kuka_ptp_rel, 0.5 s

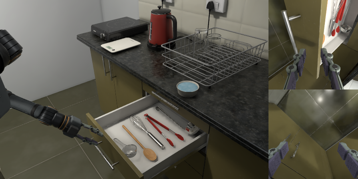R joints 52 0 55 0 -107 0, 640 -216 252, 0 0 -100, 0 100 0, 106. L joints -56 11 131 -28 -33 -23, 310 287 125, 72 22 -66, 49 50 71, 35. Torso joints 617. Camera 666 -417 837, -19 83 -53, 98 19 -7

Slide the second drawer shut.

R: PTP_REL {A1 0.02, A2 -0.09, A3 -0.03, A4 -0.11, A5 0.00, A6 0.04}
R: GRIP(106.0)
L: PTP_REL {A1 6.84, A2 -12.51, A3 -14.92, A4 -25.80, A5 2.19, A6 13.04}
